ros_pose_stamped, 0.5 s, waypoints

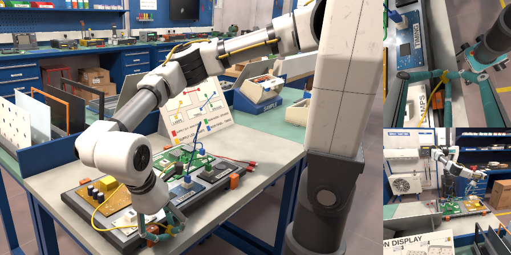R 317 72 878, -7 -45 -89, -54 77 -34, 12, tips 0 -17 198, 3 2 195, -12 10 199. Base. Camera 36 580 1377, 39 -84 -37, -90 -43 2
pose: {position: {x: 0.3171, y: 0.0721, z: 0.8777}, orientation: {x: 0.266, y: -0.935, z: 0.212, w: 0.100}}
gripper: {position: 0.0118}
thumb: {thumb_x: 0.0000, thumb_y: -0.0168, thumb_z: 0.1982}
index: {index_x: 0.0035, index_y: 0.0021, index_z: 0.1949}
middle: {middle_x: -0.0122, middle_y: 0.0104, middle_z: 0.1988}
base: {forward: 0.0000, left: 0.0000, turn_left: 0.000}

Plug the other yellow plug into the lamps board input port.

pose: {position: {x: 0.3127, y: 0.0722, z: 0.8897}, orientation: {x: 0.267, y: -0.935, z: 0.212, w: 0.100}}
gripper: {position: 0.0033}
thumb: {thumb_x: 0.0000, thumb_y: -0.0150, thumb_z: 0.1984}
index: {index_x: 0.0098, index_y: 0.0063, index_z: 0.1982}
middle: {middle_x: -0.0121, middle_y: 0.0038, middle_z: 0.1979}
base: {forward: 0.0008, left: 0.0002, turn_left: 0.000}
